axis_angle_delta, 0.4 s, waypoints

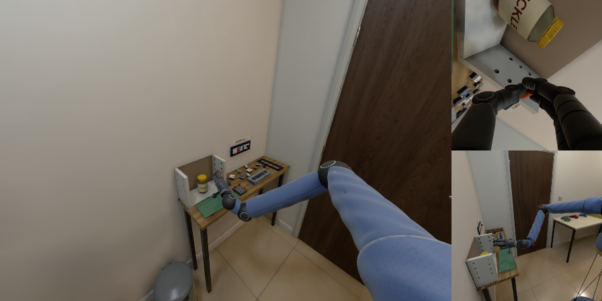R 974 -217 162, 100 -3 -3, 5 58 81, 0, tips 0 -11 175, 15 0 174, -15 16 179. Base. Camera 145 -32 735, 87 -25 -42, -27 -96 0

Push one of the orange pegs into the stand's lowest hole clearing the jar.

position: 7.5 2.7 -0.2; rotation: -0.59 0.66 0.47 0.3; thumb: 0.0 1.9 -1.0; index: 0.0 -0.7 -0.4; middle: 0.0 -2.6 -1.2
base: 0.0 0.1 0.0
